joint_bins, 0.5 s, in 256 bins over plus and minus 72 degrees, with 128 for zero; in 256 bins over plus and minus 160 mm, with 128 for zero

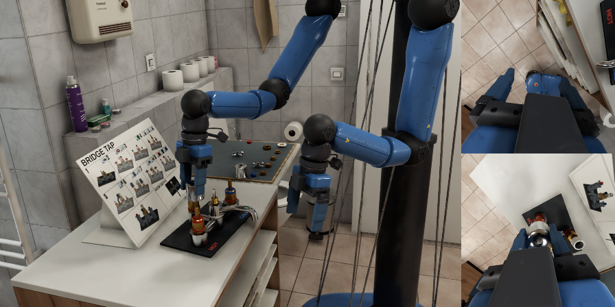R joints -21 44 60 0 -94 2, 674 5 1086, 16 6 -98, 32 -95 0, 46. L joints 0 1 117 0 -106 0, 464 215 1033, 20 0 -98, 0 -100 0, 94. Torso joints 836. Base. Camera 1003 980 1564, -39 -85 -36, -90 44 -7

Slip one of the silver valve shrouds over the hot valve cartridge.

128 127 122 128 135 128 102 128 128 128 128 128 128 255 128 128 128 128
